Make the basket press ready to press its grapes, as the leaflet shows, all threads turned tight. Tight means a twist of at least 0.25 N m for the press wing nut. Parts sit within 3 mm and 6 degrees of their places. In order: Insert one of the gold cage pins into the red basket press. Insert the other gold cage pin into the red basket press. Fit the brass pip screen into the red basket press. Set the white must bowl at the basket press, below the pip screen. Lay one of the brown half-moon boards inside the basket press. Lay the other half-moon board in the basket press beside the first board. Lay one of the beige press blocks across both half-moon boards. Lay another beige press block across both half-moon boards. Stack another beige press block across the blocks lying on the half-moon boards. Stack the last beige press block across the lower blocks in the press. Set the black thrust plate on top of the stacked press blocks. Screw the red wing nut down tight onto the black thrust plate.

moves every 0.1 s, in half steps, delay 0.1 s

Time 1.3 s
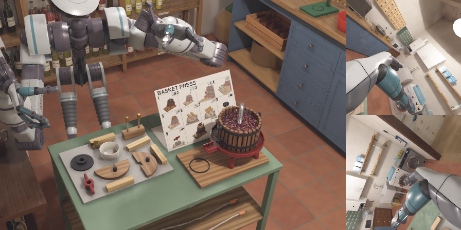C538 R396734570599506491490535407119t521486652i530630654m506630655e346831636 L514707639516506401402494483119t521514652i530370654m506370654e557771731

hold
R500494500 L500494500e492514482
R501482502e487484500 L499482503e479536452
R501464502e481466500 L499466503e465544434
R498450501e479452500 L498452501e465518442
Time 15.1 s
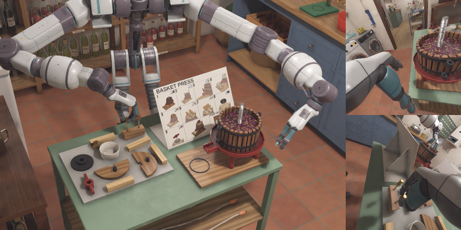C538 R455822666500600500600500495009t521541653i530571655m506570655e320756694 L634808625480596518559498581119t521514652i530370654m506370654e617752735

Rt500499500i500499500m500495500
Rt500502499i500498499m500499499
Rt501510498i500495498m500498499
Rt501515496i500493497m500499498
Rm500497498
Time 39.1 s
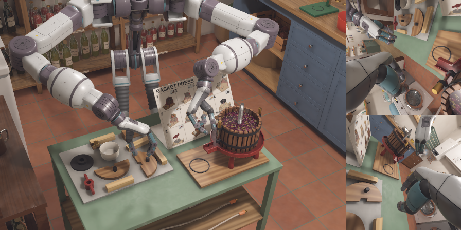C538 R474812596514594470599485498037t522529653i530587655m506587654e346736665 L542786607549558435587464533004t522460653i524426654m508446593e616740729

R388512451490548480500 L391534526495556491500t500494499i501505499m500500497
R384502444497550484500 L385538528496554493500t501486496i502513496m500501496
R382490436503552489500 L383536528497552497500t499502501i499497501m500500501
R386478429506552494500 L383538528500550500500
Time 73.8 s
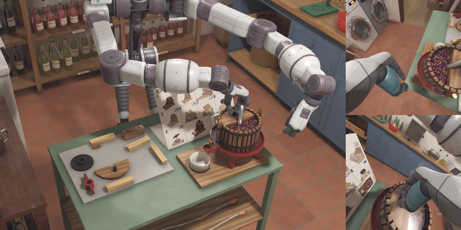C538 R579793650502600502590498544014t521536653i530572655m506568654e444743652 L630792620485585550529455585003t521459653i524424655m509446593e610734718

R440446504t500490500i500513499m500515501e440470481
R407466483t500492500i500509499m500513501e409484478
R387490460t500496500e395502480
R379510441t500499500e389512487
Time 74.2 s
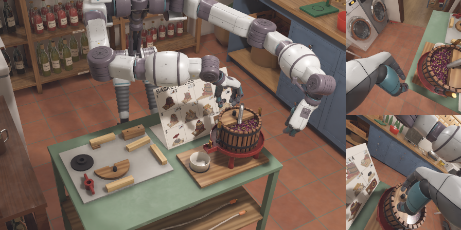C538 R565784649502600501590498543040t521526653i530587654m506585654e433737648 L630792620485585550529455585003t521459653i524424655m509446593e610734718

R380520437503500501500t500502500e395518493
R382528436t500503500e399522500
R384532438e403522505
R385538440e406522508
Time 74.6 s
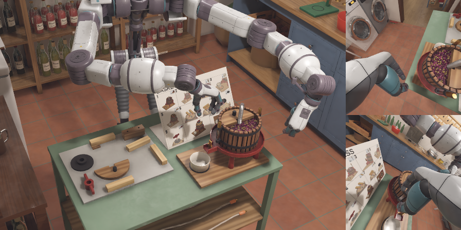C538 R542788636502600502590497543040t521527653i530588654m506587655e412740647 L630792620485585550529455585003t521459653i524424655m509446593e610734718

R383542442497500499500e405522511
R384544444490500495500e391526519
R383542448479502488500e377526528
R381546453469502480500e360532542
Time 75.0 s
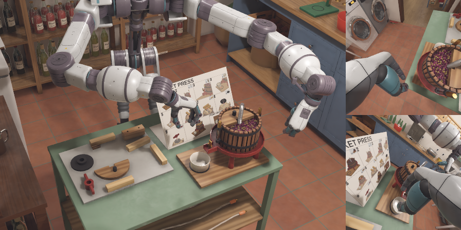C538 R519796624505600497590496543039t521528653i530588654m506587655e391745649 L630792620485585550529455585003t521459653i524424655m509446593e610734718

R378550458463500476500e352536555
R379552460463500476500e359536565
R379554462469500480500e375534568
R382556464482502491500e403526560
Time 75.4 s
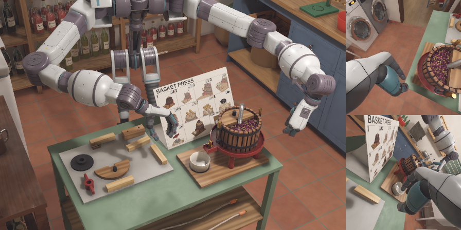C538 R495806615521594473589493544039t521528653i530588654m506587655e363752659 L630792620485585550529455585003t521459653i524424655m509446593e610734718

R384556465501502502500e432516544
R388554464519500515500e467504521
R389556466531500524500e492496502
R390556469538500528500e508494493
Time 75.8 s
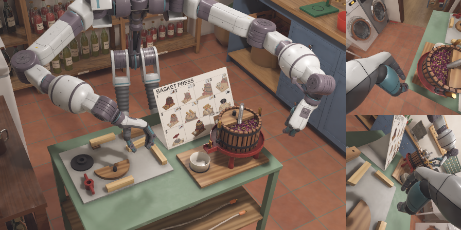C538 R472817608518595476590494544039t521528653i530588654m506587655e348756669 L630792620485585550529455585003t521459653i524424655m509446593e610734718

R392558477538500528500e514498491
R402558487530500522500e507502496
R417560497519500515500e499508503
R449552499509500510500
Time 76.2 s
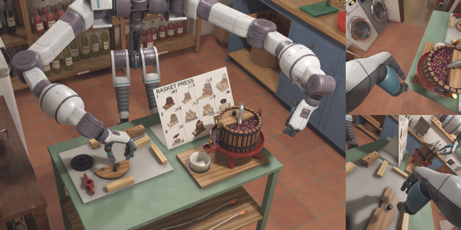C538 R450829605503600497590498543039t521528653i530588654m506587655e349756668 L630793620485585550529455585003t521459653i524424655m509446593e610734718

R480544502
R499528503
hold
hold
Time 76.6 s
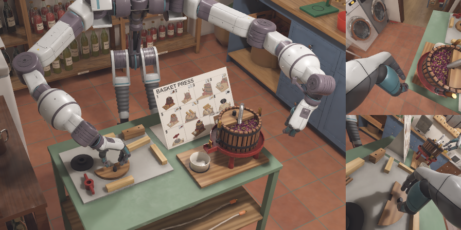C538 R445837605500600500590500543039t521528653i530588654m506587655e348758669 L630792620485585550529455585003t521459653i524424655m509446593e610734718

hold
hold
R497512499t500503500i500498500m500496500
R497526499t500505500i500496500m500495500
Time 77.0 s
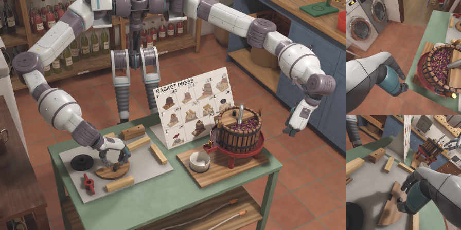C538 R445836605500600500590500543039t521528653i530588654m506587655e349758669 L630792620485585550529455585003t521459653i524424655m509446593e610734718

R496534499m500495500
R497530499t500504500i500496500m500495500
R498522501t500504500i500496500m500495500
R501516502t500504500m500495500
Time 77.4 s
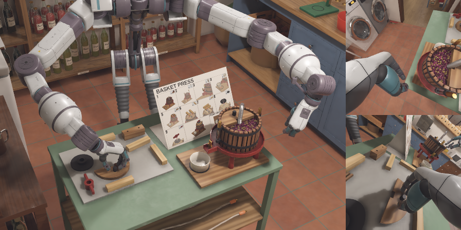C538 R445842605500600500590500543028t521534653i530583654m506581655e349761669 L630792620485585550529455585003t521459653i524424655m509446593e610734718

Rt500504500i500496500m500495500
Rt500504500i500496500m500495500
Rt500504500m500495500
Rt500504500i500496500m500499500
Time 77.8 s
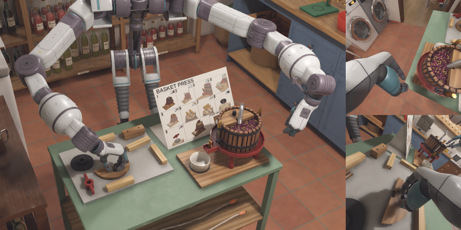C538 R445844605500600500590500543018t522538653i530578654m506575655e350762670 L630792620485585550529455585003t521459653i524424655m509446593e610734718

Rt500505500i500496500
Rt500505500i500496500
Rt500505500i500496501
Rt500501499i500496500
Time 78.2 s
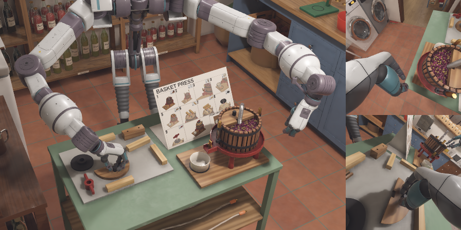C538 R445844605500600500590500543012t522542654i530574654m506575655e350762669 L630792620485585550529455585003t521459653i524424655m509446593e610734718

Ri500495500
Ri500493499
Rt500501500i500499500
Rt500509498i499496498m500497498
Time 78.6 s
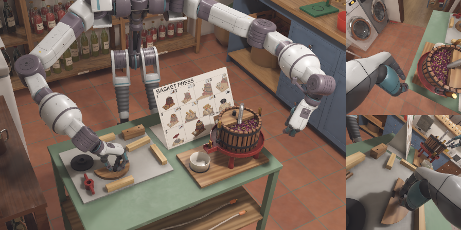C538 R445844605500600500590500543010t522542653i530569655m506575655e350762670 L630792620485585550529455585003t521459653i524424655m509446593e610734718

Rt501514496i499494497m500495498
Rt501511497
R500498500t501511497i500494498m500494498
R502486499
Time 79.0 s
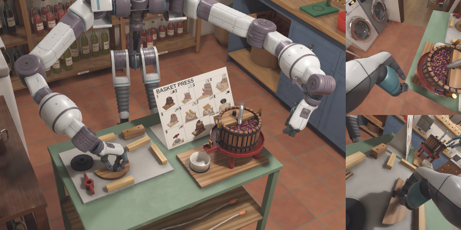C538 R445844605500600500590500543005t522546652i530567653m506575655e350762670 L630792620485585550529455585003t521459653i524424655m509446593e610734718

R504466499t500510497e494480495
R520442496m501492497e501472489
R548426493499500498500t499510497e517472480
R580418488497500497500t499511496m501491496e537476470
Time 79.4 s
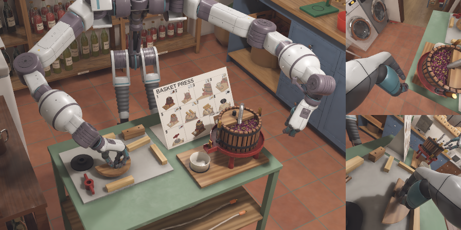C538 R447836605500600500590500543003t523547652i530565653m505575655e349759669 L630792620485585550529455585003t521459653i524424655m509446593e610734718

R600422484496500495500t499513495i500495498e551478463
R609426481494498495500t500515495m501490496
R613430479492498494500
R614432483490498495500t499514495e566482465
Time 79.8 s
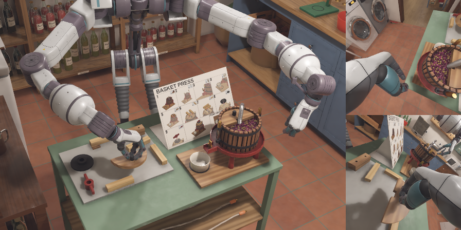C538 R467821601503600497590499544002t523547652i530564653m506575655e359754662 L630792620485585550529455585003t521459653i524424655m509446593e610734718

R613434486489500493500t499514495m501489495e567478466
R615434487489498493500e570478468
R617436491491498492500e575480470
R620442494491498492500e579480471
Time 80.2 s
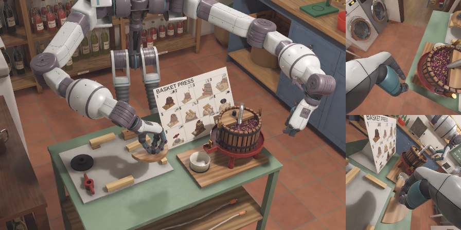C538 R490807598507599490589498545002t523548652i530564652m506575655e373750655 L630792620485585550529455585003t521459653i524424655m509446593e610734718

R620440494492500494500e584476474
R621442500494498495500e593474475
R623446504e600474479
R624446507499498498500e608472483
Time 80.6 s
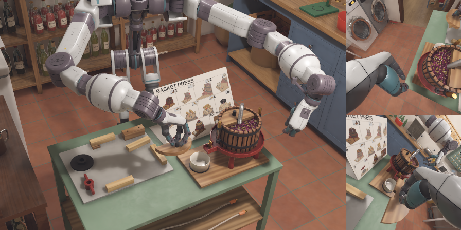C538 R515796597511599487589497546002t523548652i530564652m506575655e390746649 L630792620485585550529455585003t521459653i524424655m509446593e610734718

R625450511503498501500e614470490
R625454518505498503500e622468493
R626458521506500505500e626468500
R627460525506500505500t498514495i499497499m500488495e630468508
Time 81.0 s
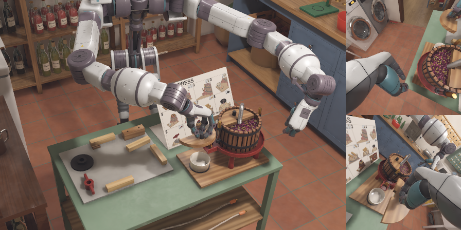C538 R540787600510599490588496547002t523548652i530564652m506575655e414740647 L630792620485585550529455585003t521459653i524424655m509446593e610734718

R627462531506498505500e635468516
R625468538508498504500e636470527
R624474547508498504500e635464535
R622484554506500505500e626460540
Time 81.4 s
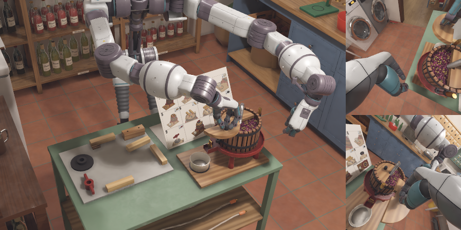C538 R565780607506600496588497548002t522548652i530564653m505575655e441734650 L630792620485585550529455585003t521459653i524424655m509446593e610734718

R616494564505500503500e616472543
R599510570503500503500e587494538
R573526572503500501500e547512523
R539540563t497514495m502487494e506524505
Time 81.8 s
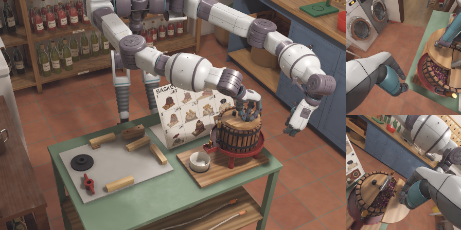C538 R587779620503600500588498548002t522548652i530564653m505575655e465728659 L631792620485585550529455585003t521459653i524424655m509446593e610734718

R508540546e476526491
R491528526e471518486
R489518512
hold
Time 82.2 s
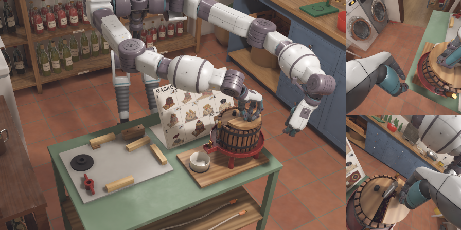C538 R589787629503600500588497548002t522547652i530564653m506575655e464732658 L630792620485585550529455585003t521459653i524424655m509446593e610734718

hold
hold
R495502506500504500500
R491504511500510500500
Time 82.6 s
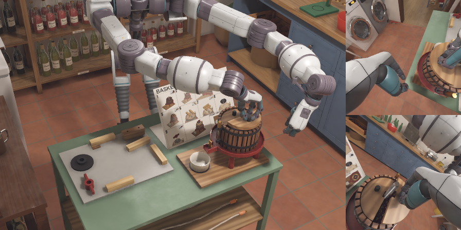C538 R589787629503600500588497548002t522547652i530564653m506575655e463733658 L631792620485585550529455585003t521459653i524424655m509446593e610734718

R487508512499512498500
R491510511499510498500
R495512506
R501512504i500498500
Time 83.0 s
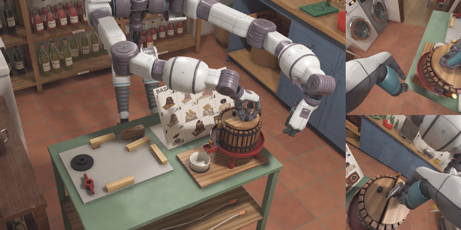C538 R587789631504600499591497541002t522547652i530564653m506575655e457734655 L630792620485585550529455585003t521459653i524424655m509446593e610734718

R502512499
R501512497
R501510496
R501510497
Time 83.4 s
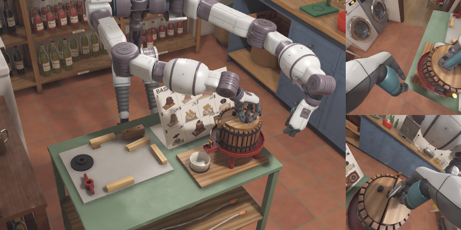C538 R587791631504600499591497541002t522547652i530563653m506575655e457735655 L631792620485585550529455585003t521459653i524424655m509446593e610734718

R502512499
R501514502
R499516503
R498514501
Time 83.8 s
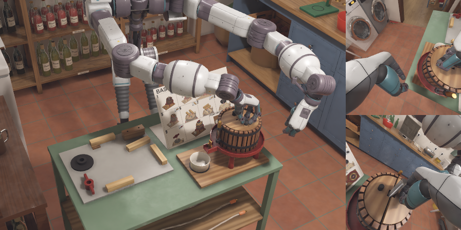C538 R587794631504600499591497541002t522547652i530563653m506575655e457737656 L630792620485585550529455585003t521459653i524424655m509446593e610734718

R498512501
R500508500t496515495i500499499m501486493
R501504502
hold
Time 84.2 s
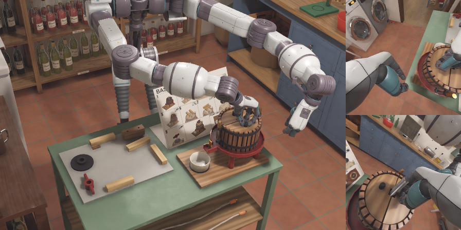C538 R587796631504600499591497541002t522547652i530563653m506575655e457739656 L630792620485585550529455585003t521459653i524424655m509446593e610734718

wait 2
R500504500t498507498i500499500m500493497
Rt500499500i500499500m500499500
Ri500501500m500501500
R500502500t500499500
Rt500499500i500502500m500501500
R499496498t500499500i500502500
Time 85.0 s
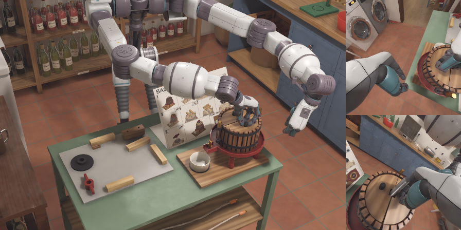C538 R587796632504600499591497541005t522546653i530565653m506578656e457739656 L630792620485585550529455585003t521459653i524424655m509446593e610734718

R501476496t500494500i500507500m500504499e501478497
R500454487t500488500i500515501m500508499
R491444457i500517501
R480456431i500511501m500503499
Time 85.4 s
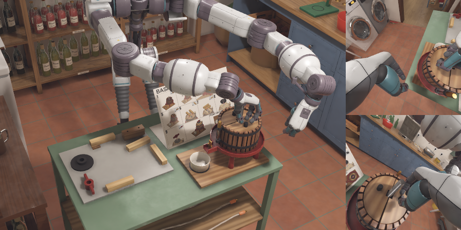C538 R587790630504600499591497541021t522538653i530575653m506584655e457735655 L630792620485585550529455585003t521459653i524424655m509446593e610734718

R483474440i500503501m500498500
R494490473t500500501m500497500
Rm500497500
R501498502498500501500
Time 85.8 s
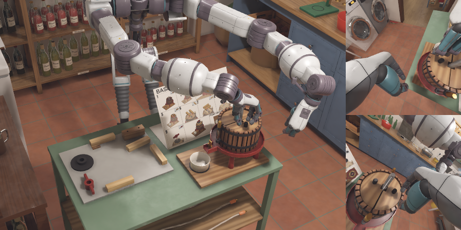C538 R585786620504600500591496541028t522534653i530582655m506583655e460733656 L630792620485585550529455585003t521459653i524424655m509446593e610734718

hold
R498500501
Rt499498500i499503501m500499500
Rt499489502i498515503m500491495
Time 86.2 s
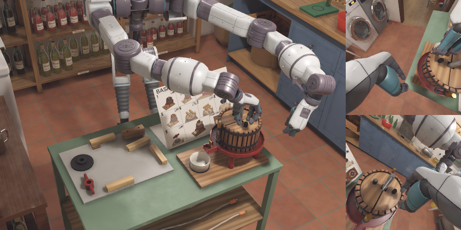C538 R584785621504600499591497541027t522534654i530581655m506582654e460733656 L630792620485585550529455585003t521459653i524424655m509446593e610734718

Rt499472502i495531502m501475471
Rt500462500i494536499m502473450
Rt501464496i494532495m502485455
Rt501477496m501498471
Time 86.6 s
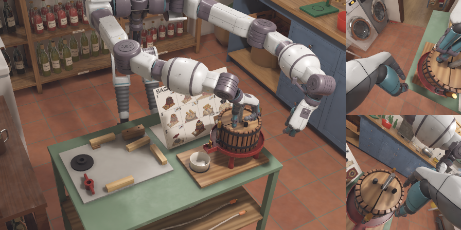C538 R584786621504600499591497541062t521503656i525616657m507554615e459733656 L630792620485585550529455585003t521459653i524424655m509446593e610734718

Ri498509497m501500486
Rm500500492
hold
hold
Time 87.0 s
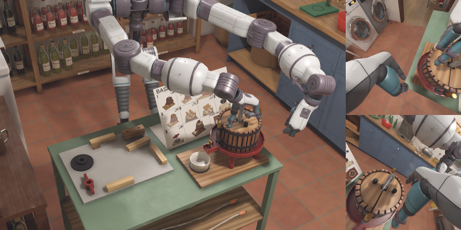C538 R584786621504600499591497541085t522487652i522629653m508555593e459733656 L630792620485585550529455585003t521459653i524424655m509446593e610734718

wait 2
R476502484498506501500t500501500i500491502
R450504467496512499500t500505501i500488502e437496474
R414516447492520496500t500508501i500486501e389500461
R394528441489526491500t500510501i500488500e355508457
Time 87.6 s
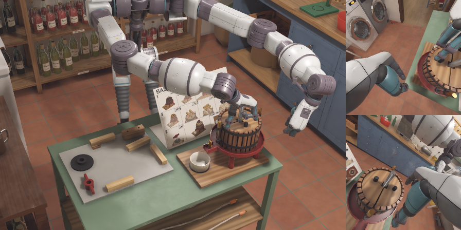C538 R580786618504600497593498538080t522488652i522622654m508555593e454732654 L631792620485585550529455585003t521459653i524424655m509446593e610734718

R382544443486534483500t500510500i500489500e325522463
R381556453482538476500t499510500i499490500e316528474
R381562462480540471500t500510500i500489500e314528489
R381568468482540468500t500511500i500489500e325528502
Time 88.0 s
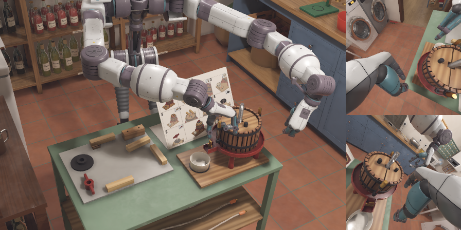C538 R559794606512598486598491517059t522501653i522607654m508555593e422735647 L630792619485585550529455585003t521459653i524424655m509446593e610734718

R392566477487538471500t500512500i500494500
R409558482490534476500t500511500i500495500
R418554486492532482500t500504500i500500501
R407562483496536487500t500502500i500494500m500500499
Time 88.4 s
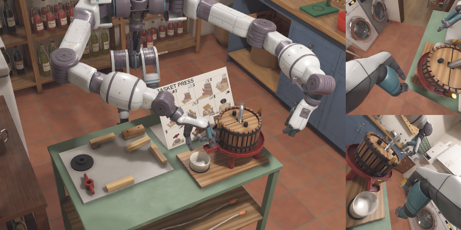C538 R538806600525592471596472493041t521514653i521597654m508555593e392741648 L630792620485585550529455585003t521459653i524424655m509446593e610734718

R393568479500544494500i500499500m500499500
R384570478503550503500t500503500i500498500
R382568478505552515500t500505500i500501500m500500501
R385562479508554527500i500495500m500500499
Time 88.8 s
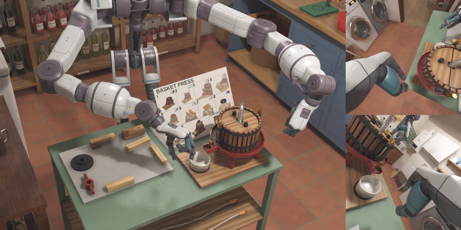C538 R518818596520591464588467467037t521517653i522594655m508554593e374762658 L630792620485585550529455585003t521459653i524424655m509446593e610734718

R384558478509554535500t500510499i501489498m500500497e485516513
R383554480508552539500t500501500i500501500m500501500e497500503
R376548480505552542500m500500501e500496500
R373538481502548539500e496496501
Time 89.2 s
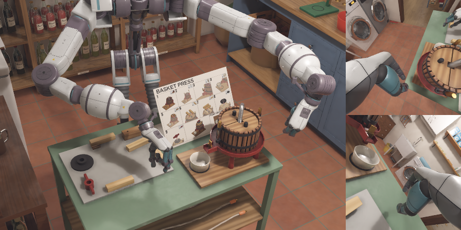C538 R493830592490594467575486436026t521525653i522588654m508554591e369768662 L631792620485585550529455585003t521459653i524424655m509446593e610734718

R371526484499544536500m500500501e486496502
R379512483496534526500e475492508
R400506487493526519500e469494510
R434512491495516512500
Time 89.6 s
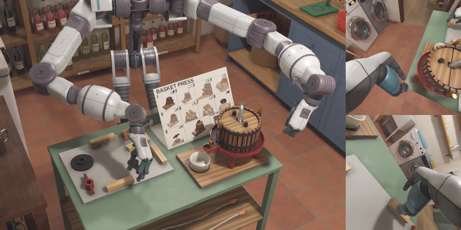C538 R467836589461588474555499417033t521521653i522595655m508554593e365767664 L630793620485585550529455585003t521459653i524424655m509446593e610734718

R470528499
R493522498
hold
R500502500
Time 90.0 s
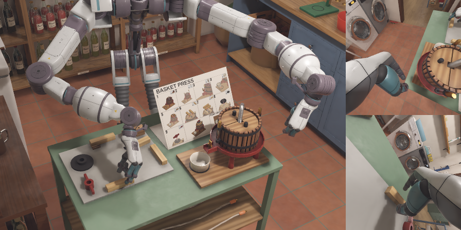C538 R458839588456586475549500413033t521521653i522595655m508554593e362768665 L630792620485585550529455585003t521459653i524424655m509446593e610734718

hold
hold
hold
R501514497t500502500i500498500
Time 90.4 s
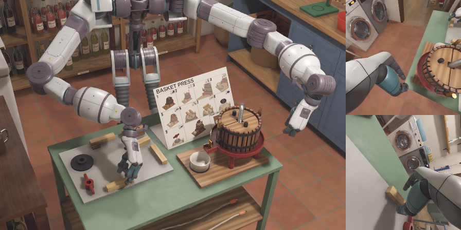C538 R458839588455586475549500413033t521521653i522595655m508554593e362768665 L630792620485585550529455585003t521459653i524424655m509446593e610734718

R501526496t500506500i500495500
R501534497
R501530497t500505500i500495500
R502522499t500504500i501495500
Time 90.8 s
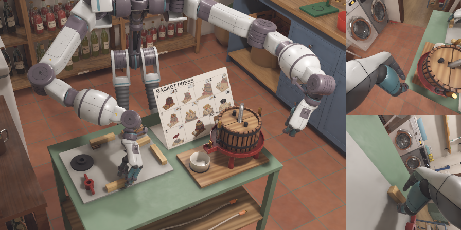C538 R458843587455586475549500413027t521526653i522591655m508554593e363770665 L630792620485585550529455585003t521459653i524424655m509446593e610734718

R500514500i501495500
R500506500t500504500i501495500
Rt500504500i500495500
Rt500504500i500495500
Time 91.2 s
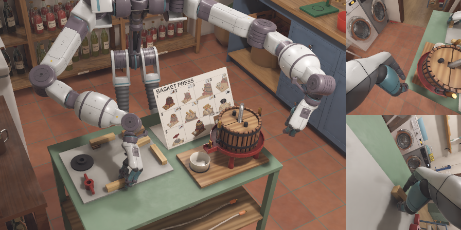C538 R458846587455586475549500413020t522530653i523586655m508554593e364772666 L630792620485585550529455585003t521459653i524424655m509446593e610734718

Rt500504500i500495500
Rt500504500i501495500
Rt500505500i501495500
Rt500503499
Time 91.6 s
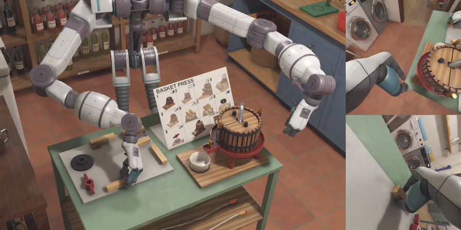C538 R458846587455586475549500413013t522534653i523580655m508554593e364772666 L630792620485585550529455585003t521459653i524424655m509446593e610734718

Rt500512497i501488497m500500497
Rt502520494i503480493m500499496
Rt502523493i504477492
R503490501t502524493i504476492m500500496
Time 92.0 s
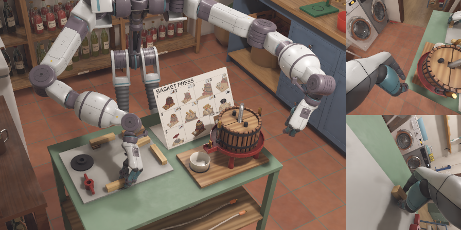C538 R458846587455586475549500413011t521536653i523578655m508554591e364772666 L630792620485585550529455585003t521459653i524424655m509446593e610734718

R505470503m500500496e498482494
R525446507t503524493i503477492m500500496e510476486
R557428514m500500496e533478477
R588426527e558486469
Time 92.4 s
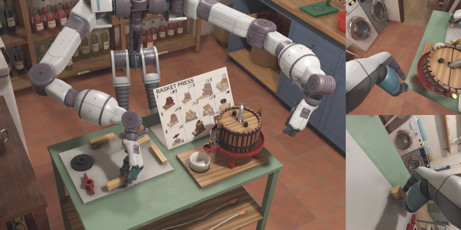C538 R459841587455586475549500413010t521536653i524578655m509554586e364769665 L630792620485585550529455585003t521459653i524424655m509446593e610734718

R600420532m500500496e571484465
R606416538e575480466
R605418542500496500500m500500497e576480468
R603420547501484502500m500501498e567476473
